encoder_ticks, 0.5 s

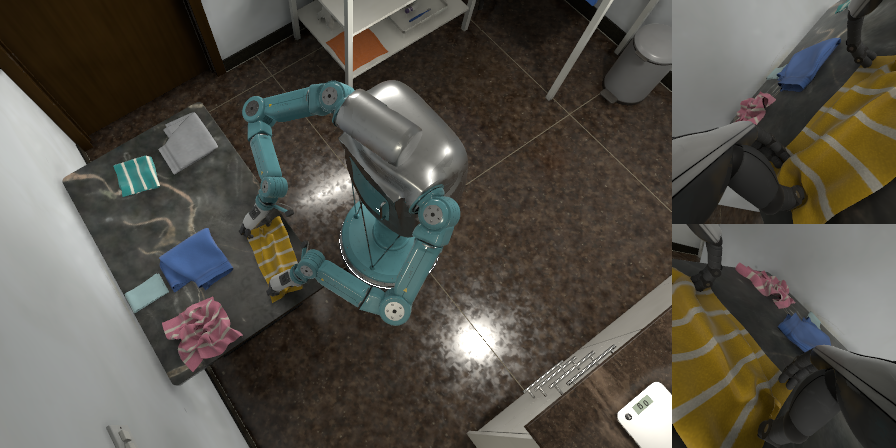R joints 65 45 -76 119 25 -81 76, 506 -167 766, 0 0 -100, 100 -4 0, 56, tips 15 10 125, 21 81 125, 4 81 125. L joints 64 27 -69 103 28 -74 52, 548 60 766, 1 0 -100, -96 30 -1, 37, tips 15 -23 124, 21 -73 125, 4 -76 125. Torso joints 208. Base. Camera 620 533 2409, -19 -31 -93, -81 59 -3
2792,2557,1182,3407,2335,1124,2916,56,15,10,125,21,81,125,4,81,125,2771,2352,1262,3220,2363,1203,2641,37,15,-23,124,21,-73,125,4,-76,125,208,0,0,2048

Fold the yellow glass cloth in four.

2792,2557,1182,3391,2334,1138,2909,57,15,9,124,21,82,126,4,83,126,2774,2345,1263,3199,2367,1214,2632,38,16,-22,124,21,-75,126,4,-77,125,208,0,0,2048
